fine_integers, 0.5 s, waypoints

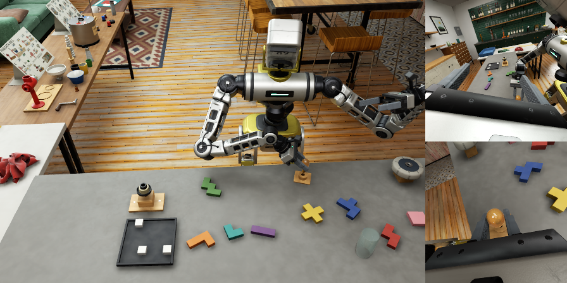R 302 114 82, 12 75 -65, 99 -16 0, 33. L 333 295 405, 24 -97 -7, -88 -19 -43, 110. Base. Camera 1375 -178 1088, -77 -7 -64, -7 100 -3
30229,11380,8176,-18646,-15836,-8602,3306,33315,29531,40486,12333,-15106,16424,11000,0,0,0

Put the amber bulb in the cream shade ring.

34358,-4308,12129,-24500,-11610,-7226,2414,33313,29534,40484,12333,-15107,16423,11000,7,3,3
